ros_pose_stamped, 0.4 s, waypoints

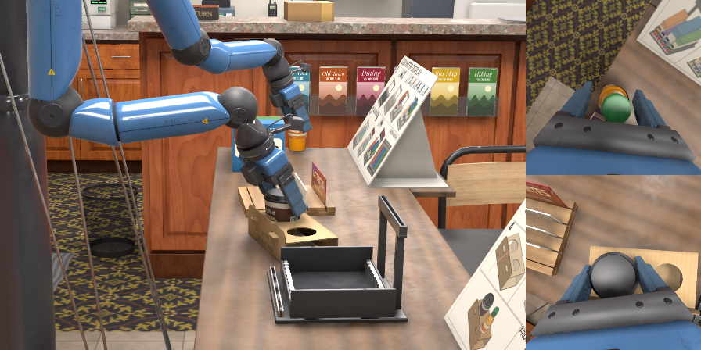R 453 -89 74, 38 32 -87, 64 -77 0, 74. L 429 698 74, 36 21 -91, 50 -86 0, 73. Base. Camera 573 -1699 543, -10 96 -25, 99 10 1
right_pose: {position: {x: 0.4530, y: -0.0891, z: 0.0741}, orientation: {x: -0.910, y: -0.327, z: -0.241, w: 0.088}}
right_gripper: {position: 0.0743}
left_pose: {position: {x: 0.4287, y: 0.6980, z: 0.0736}, orientation: {x: -0.943, y: -0.254, z: -0.208, w: 0.055}}
left_gripper: {position: 0.0732}
base: {forward: 0.0000, left: 0.0000, turn_left: 0.000}

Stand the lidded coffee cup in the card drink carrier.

right_pose: {position: {x: 0.4530, y: -0.0891, z: 0.0725}, orientation: {x: -0.910, y: -0.327, z: -0.240, w: 0.088}}
right_gripper: {position: 0.0940}
left_pose: {position: {x: 0.4294, y: 0.6980, z: 0.0733}, orientation: {x: -0.943, y: -0.255, z: -0.209, w: 0.056}}
left_gripper: {position: 0.0631}
